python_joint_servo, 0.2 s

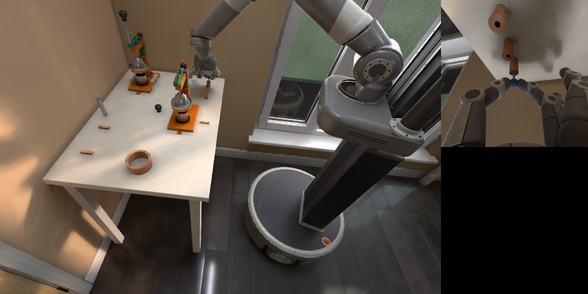R joints 5 56 -3 82 -55 50 10, 706 -214 840, 5 -50 -87, 100 4 4, 10, tips 0 -19 176, 30 98 175, 0 14 177, -30 96 175. Torso joints 776. Base. Camera 312 767 1426, 19 -65 -74, -93 -35 8
arm.servo_j([0.085, 0.980, -0.052, 1.427, -0.953, 0.877, 0.171])
arm.gripper.move(0.010)
arm.move_thumb(0.000, -0.019, 0.176)
arm.move_index(0.030, 0.098, 0.175)
arm.move_middle(0.000, 0.014, 0.177)
arm.move_ring(-0.030, 0.096, 0.175)
torso.move(0.776)
base.move(0.000, 0.000, 0.000)

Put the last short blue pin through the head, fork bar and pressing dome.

arm.servo_j([0.086, 0.947, -0.050, 1.441, -0.948, 0.895, 0.149])
arm.gripper.move(0.000)
arm.move_thumb(0.000, -0.014, 0.174)
arm.move_index(0.030, 0.095, 0.176)
arm.move_middle(0.000, 0.008, 0.175)
arm.move_ring(-0.030, 0.095, 0.176)
